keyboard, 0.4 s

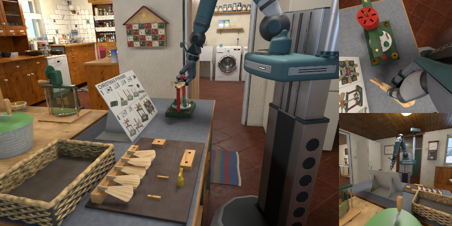R 37 253 1171, -75 65 -12, 58 73 36, 0, tips 15 41 124, 21 53 126, 5 53 126. Base. Camera 479, -1 34 94, 100 3 0

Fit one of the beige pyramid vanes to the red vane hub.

> d31 r33 w77 e10
